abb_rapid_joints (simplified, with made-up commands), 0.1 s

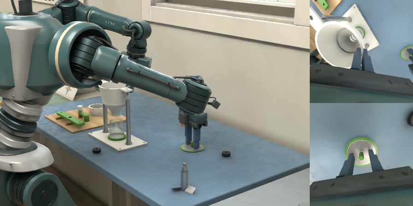R joints 57 46 -72 89 -112 84 -120, 483 -263 19, -1 -1 -100, -34 -94 1, 37. L joints 102 -1 -102 83 -72 90 -71, 399 -51 196, -10 17 -98, 46 -87 -20, 4. Torso joints 392. Base. Camera -858 -1261 658, 72 63 -28, 65 -76 -1
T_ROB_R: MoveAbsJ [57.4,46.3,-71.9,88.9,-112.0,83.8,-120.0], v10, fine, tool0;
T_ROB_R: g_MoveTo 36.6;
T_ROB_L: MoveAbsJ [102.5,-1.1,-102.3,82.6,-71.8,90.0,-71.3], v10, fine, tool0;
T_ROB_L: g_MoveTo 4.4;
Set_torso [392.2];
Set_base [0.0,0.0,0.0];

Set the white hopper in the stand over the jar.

T_ROB_R: MoveAbsJ [57.3,46.4,-71.9,88.9,-112.0,83.7,-120.1], v10, fine, tool0;
T_ROB_R: g_MoveTo 36.4;
T_ROB_L: MoveAbsJ [102.0,-1.3,-102.7,82.0,-72.2,89.8,-71.7], v30, fine, tool0;
T_ROB_L: g_MoveTo 0.3;
Set_base [-0.1,0.0,0.0];
